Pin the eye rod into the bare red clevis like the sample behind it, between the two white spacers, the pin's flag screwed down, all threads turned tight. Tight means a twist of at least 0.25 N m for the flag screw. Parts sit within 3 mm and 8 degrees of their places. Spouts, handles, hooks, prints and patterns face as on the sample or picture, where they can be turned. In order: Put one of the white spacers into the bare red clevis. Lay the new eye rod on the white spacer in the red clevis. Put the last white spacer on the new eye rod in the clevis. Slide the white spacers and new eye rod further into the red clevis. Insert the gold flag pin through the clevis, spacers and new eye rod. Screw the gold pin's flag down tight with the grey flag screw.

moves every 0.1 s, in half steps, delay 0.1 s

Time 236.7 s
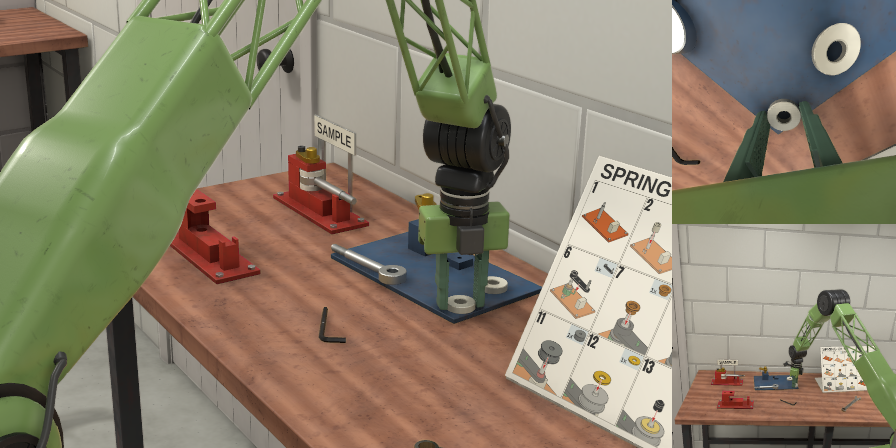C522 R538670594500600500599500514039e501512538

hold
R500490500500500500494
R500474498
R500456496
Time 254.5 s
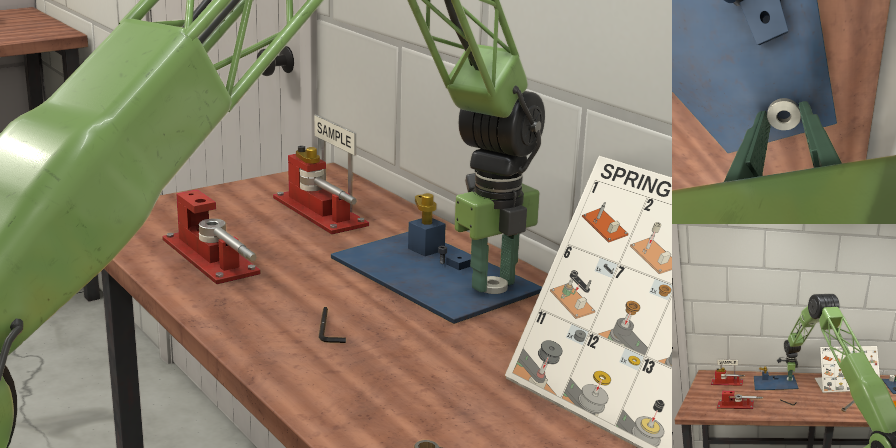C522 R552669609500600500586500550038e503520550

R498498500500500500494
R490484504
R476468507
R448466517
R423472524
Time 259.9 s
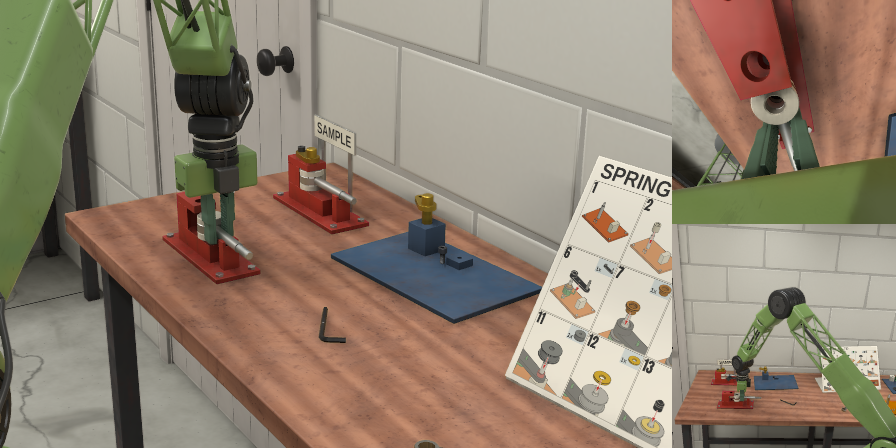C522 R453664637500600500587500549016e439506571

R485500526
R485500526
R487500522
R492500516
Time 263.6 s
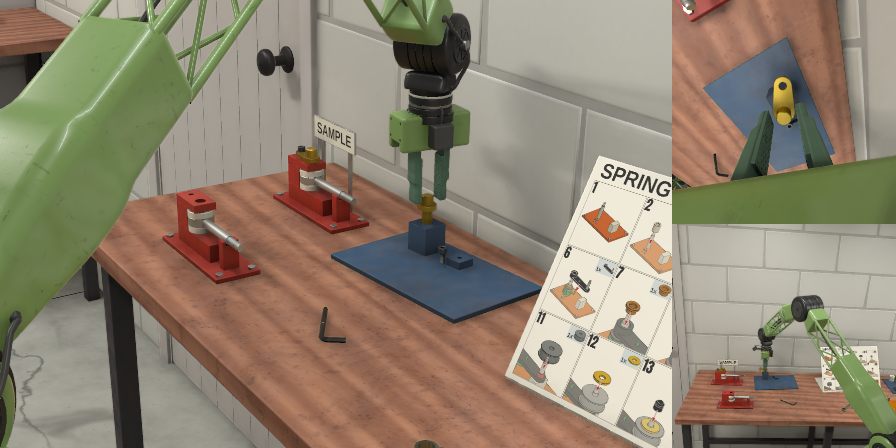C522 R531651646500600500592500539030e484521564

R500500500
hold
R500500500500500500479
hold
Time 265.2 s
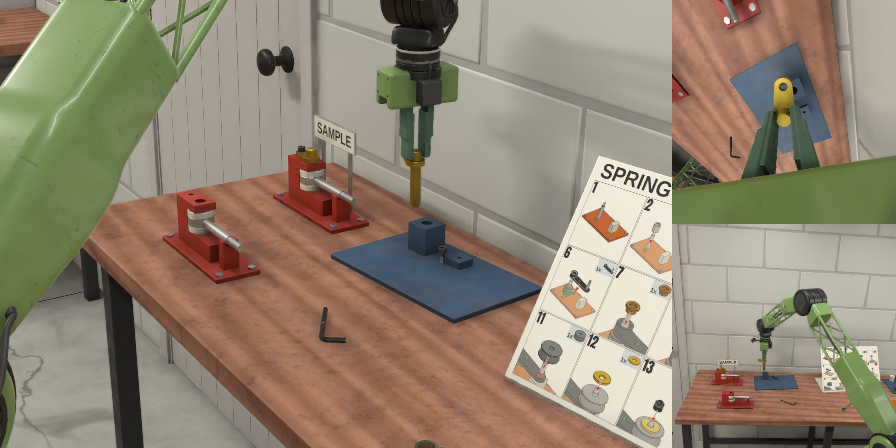C522 R524634646500600500591500542017e478511560

R392484505500488500500
R394486505500488500500
R394488507500488500500
R392488507500488500500
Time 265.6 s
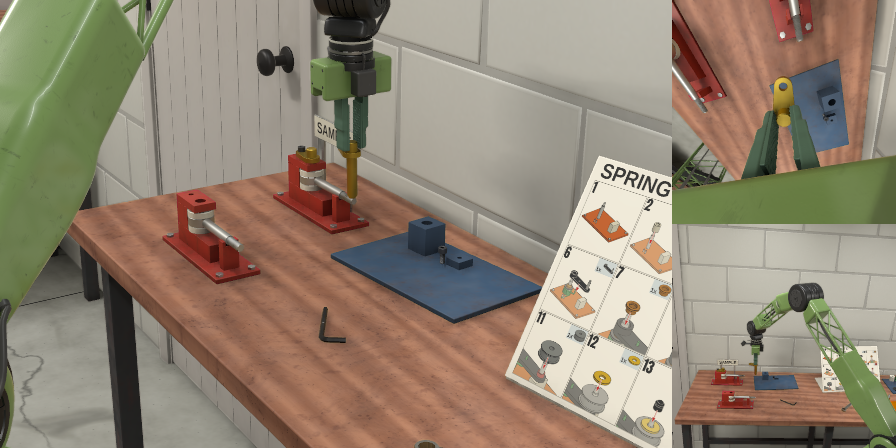C522 R500631647500600500586499551017e464503559

R392488507500488500500
R394488507500488502500
R394488505500488502500
R392492505500488500500
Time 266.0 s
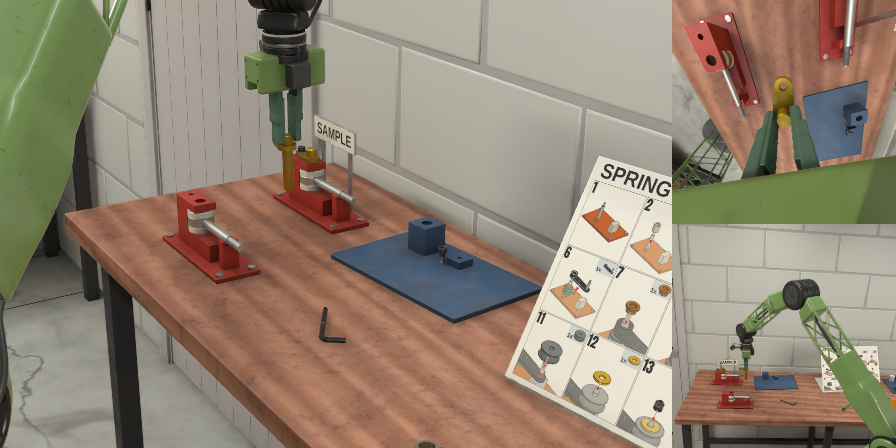C522 R476629648500600500581500558017e450497560

R392492507500488500500
R398494506500488500500
R410500506500490500500
R436512504500492502500
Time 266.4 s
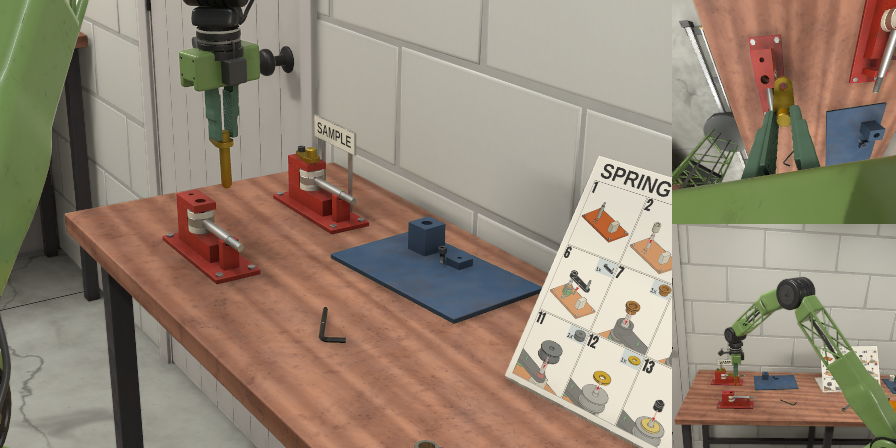C522 R453628650501600500576499565017e436493560

R464520503
R486516502500498500500
R494504500
hold
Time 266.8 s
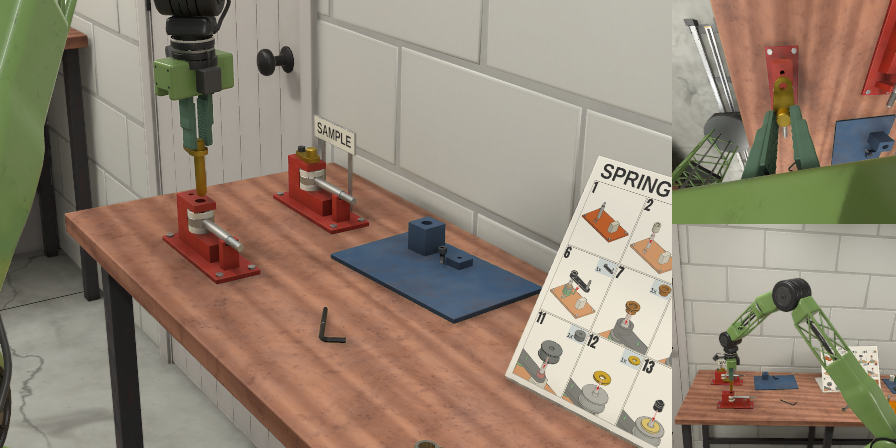C522 R445631650500600500574499568017e431494562

hold
hold
hold
R500504500500500502500
R500510500500500504500
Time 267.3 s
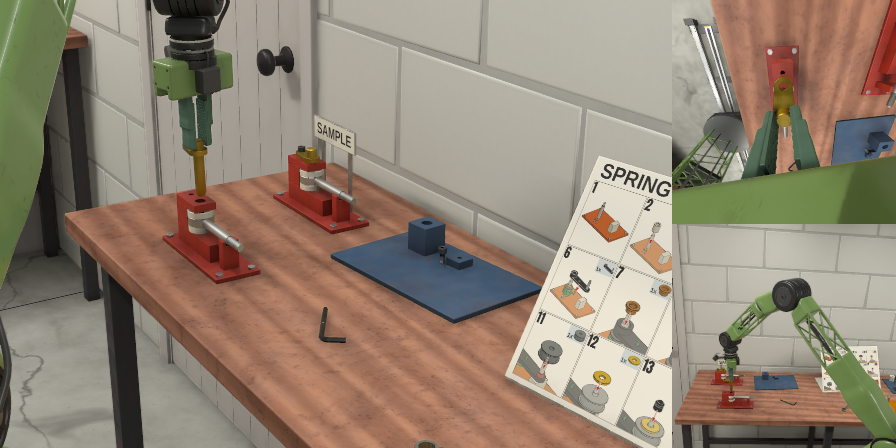C522 R445631650500600500574499568017e431494562

R500516500
R500518498
R498520500
R500522500
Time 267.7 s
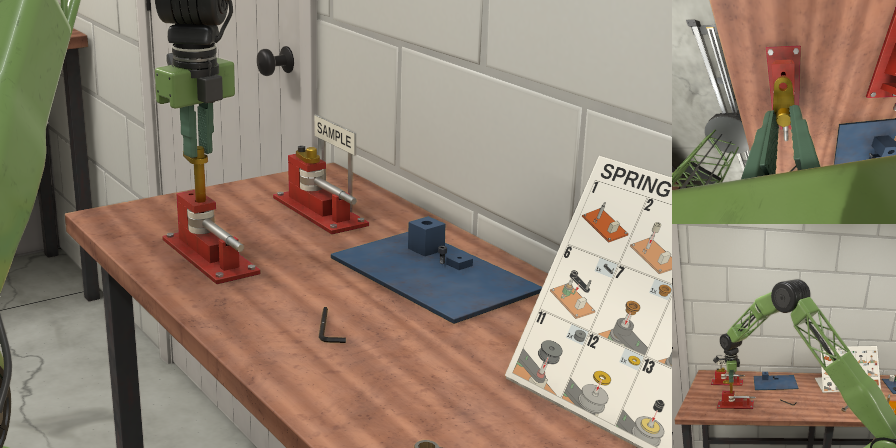C522 R445635650499600500574501568017e432496563

R500526500
R500526500
R500526500
R500524500
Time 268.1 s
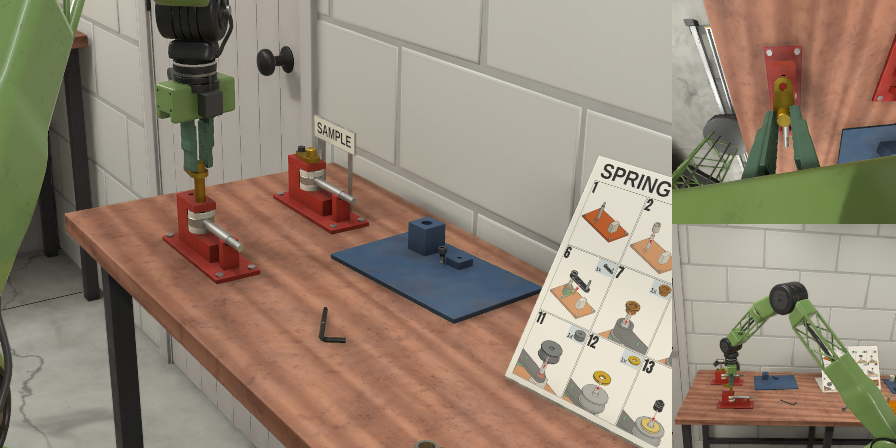C522 R445640650499600500574501568017e432499566

R500524500
R500526500
R500524500
R500518500
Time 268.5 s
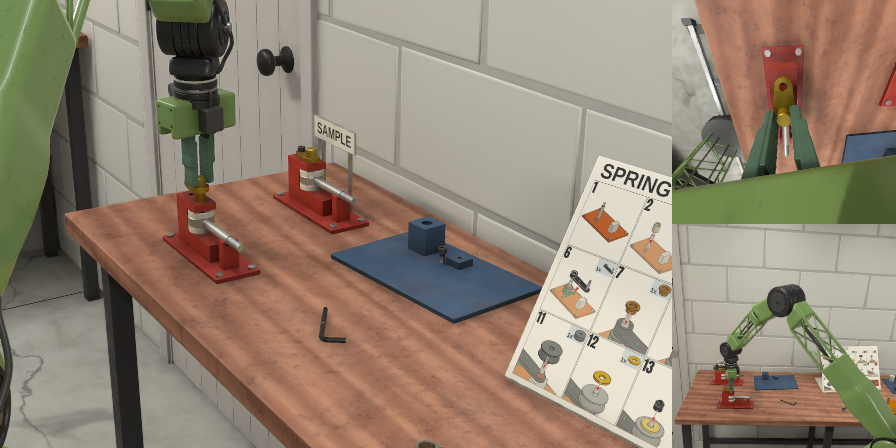C522 R445646650499600500574501568017e433502569

R500512500
R500506500
R500502500
hold
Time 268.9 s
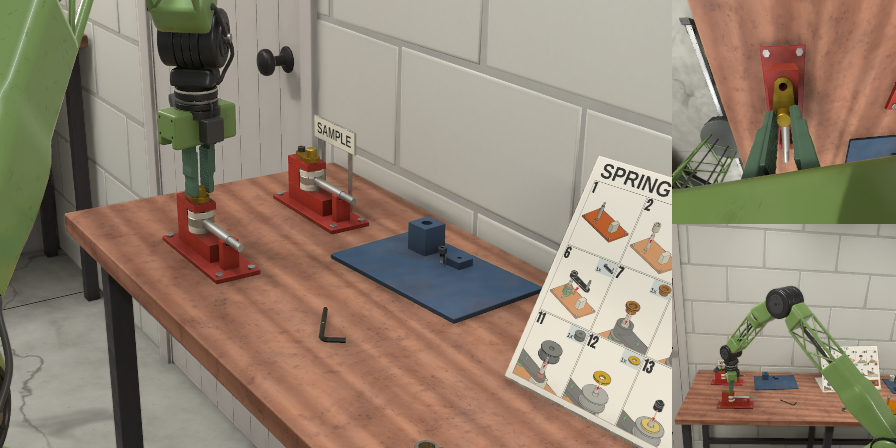C522 R445650650499600500574501568017e433504570

hold
R500498500
hold
hold
hold
R500500500500500500517
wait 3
R502492500
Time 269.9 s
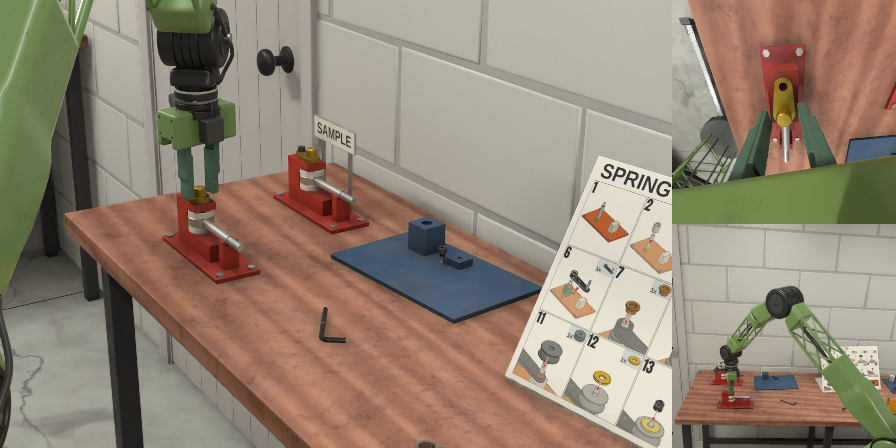C522 R445650650499600500574501568034e433504570

R508470498500496500500
R526456493500492500500
R560464485500488500500
R586482482500486500500
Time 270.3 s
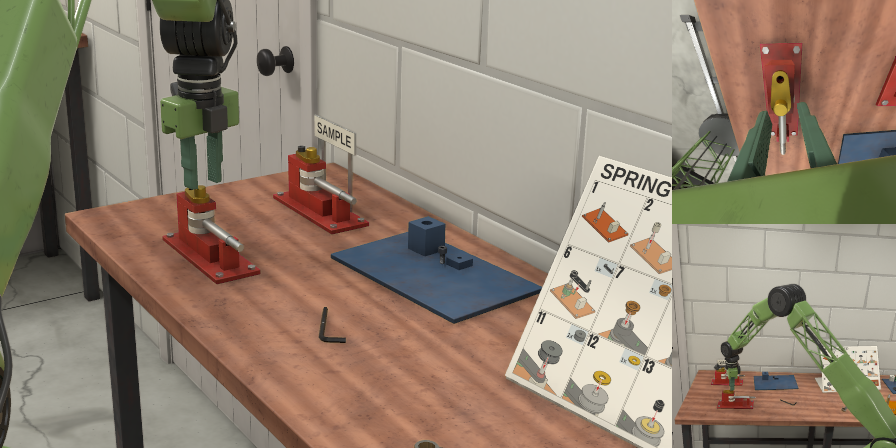C522 R448644649499600500572501570034e434501567

R599496480500486500500
R601504478500484500500
R603514478500484500500
R603516478500484500500
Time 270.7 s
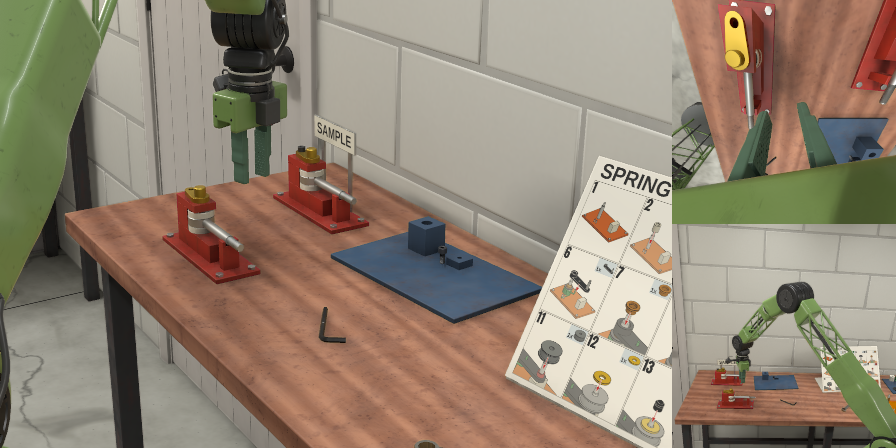C522 R468642645499600500563501578034e446500564

R601518478500484498500
R601520478500486498500
R601520478500486498500
R601518478500484498500
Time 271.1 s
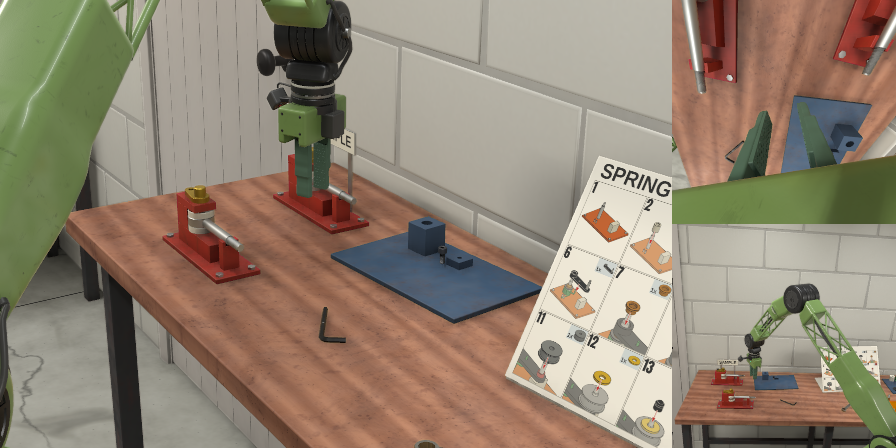C522 R491646641499600500553500585034e460504562

R601518480500484500500
R601520480500484500500
R601522478500484498500
R597520478500486498500
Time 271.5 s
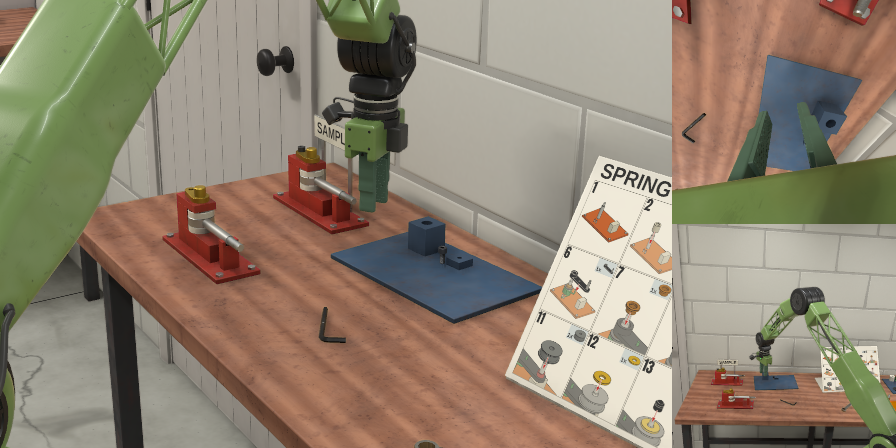C522 R513650636499600500543501590034e474509560

R589524480500488498500
R574528486500488498500
R548530489500492500500
R526528495500496500500
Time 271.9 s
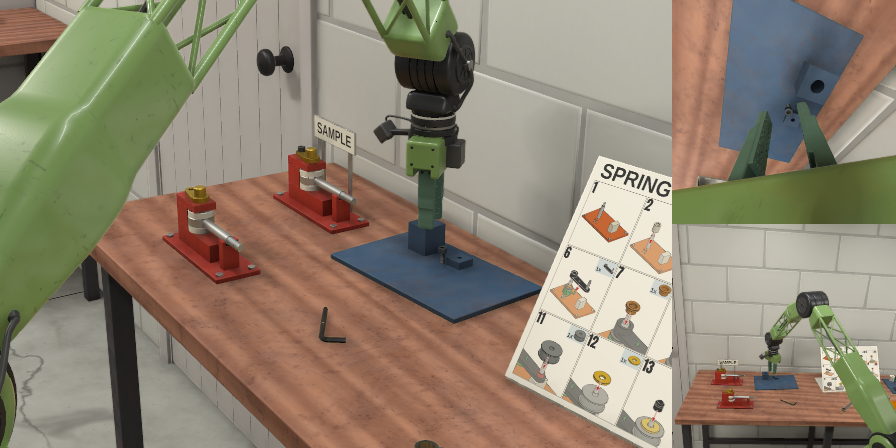C522 R533656632500600500533500594034e487516559

R510514498
hold
hold
hold
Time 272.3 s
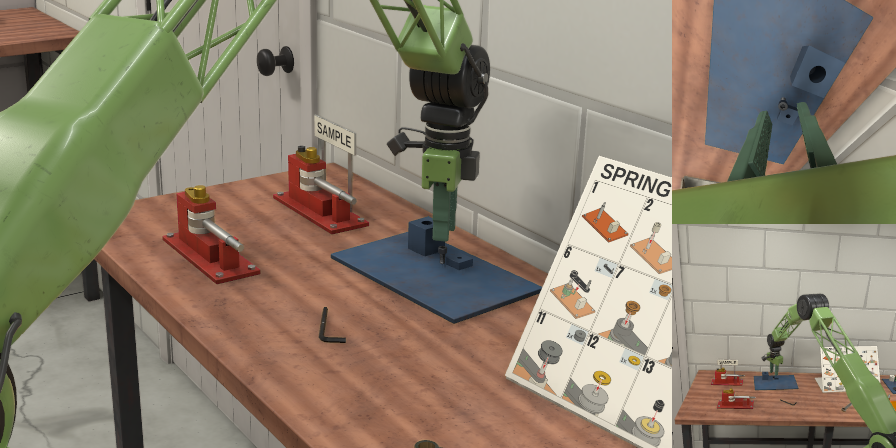C522 R536659632500600500531500595034e489519559

R498518500500500500488
R498536500
R498538500
R498526500
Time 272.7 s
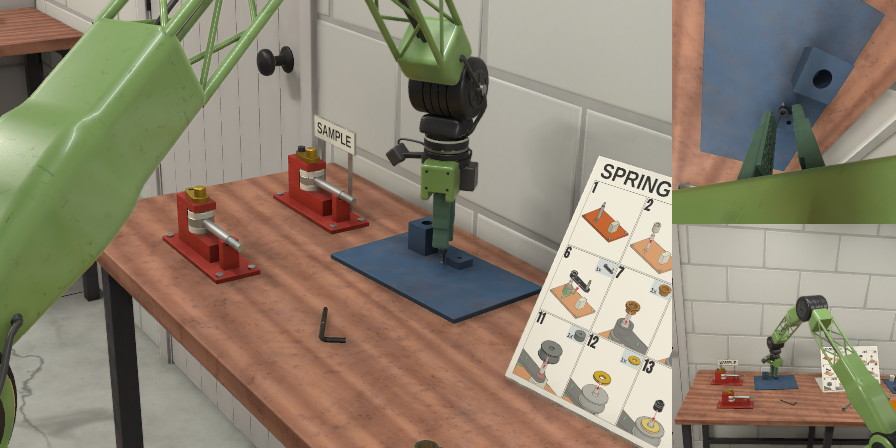C522 R536664632500600500531500595022e490521561

R500514500
hold
hold
hold
